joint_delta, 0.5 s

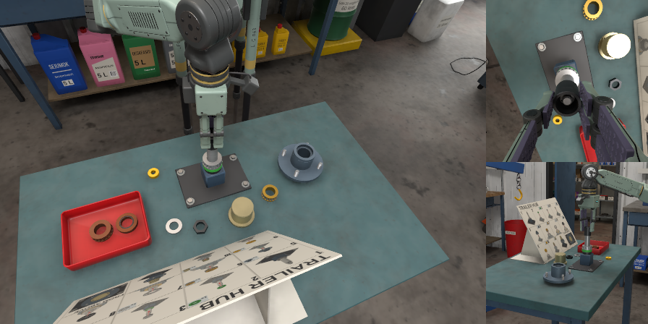R joints 58 110 -69 92 -68 109 -47, 704 -64 182, 0 0 -100, 100 -2 0, 31. Torso joints 607. Base. Camera 1107 -88 642, -57 14 -81, 15 99 7

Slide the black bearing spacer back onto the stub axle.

R505489494514493489503490 B500500500
